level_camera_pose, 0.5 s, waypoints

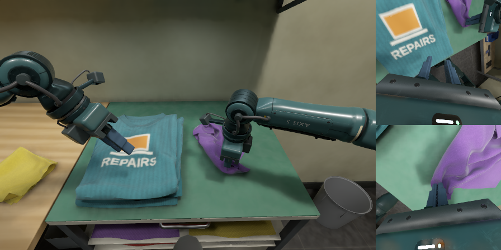R 119 437 349, 0 100 6, 31 -6 95, 2. L -147 304 286, 47 88 8, 77 -37 -52, 32. Base. Head 0 40. Camera 1281, 0 64 77, 100 0 0
R530609337500600506531494595002 L463576321547588508577463448032 B500500500 E500500

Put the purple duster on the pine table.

R530609337500600506531494595013 L463576321546588508578464449032
